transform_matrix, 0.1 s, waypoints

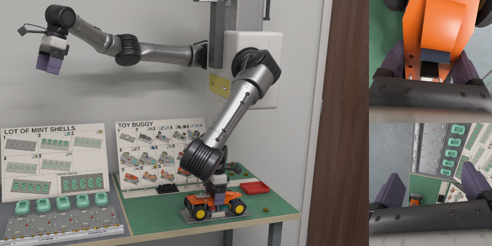R 703 20 1334, 29 11 -95, 34 -94 0, 94. L 132 113 850, 0 0 -100, -1 100 0, 75. Base. Camera 659 1392 1496, -29 -92 -25, -96 29 2
right matrix: 0.893 0.344 0.289 0.703 0.327 -0.939 0.107 0.020 0.308 -0.001 -0.951 1.334; gripper: 0.094
left matrix: -1.000 -0.006 0.000 0.132 -0.006 1.000 0.002 0.113 0.000 0.002 -1.000 0.850; gripper: 0.075
base: 0.000 0.000 0.000

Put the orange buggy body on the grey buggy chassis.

right matrix: 0.893 0.345 0.289 0.703 0.327 -0.939 0.107 0.020 0.308 -0.001 -0.951 1.334
left matrix: -1.000 -0.005 -0.003 0.132 -0.005 1.000 0.003 0.113 0.003 0.003 -1.000 0.849; gripper: 0.085
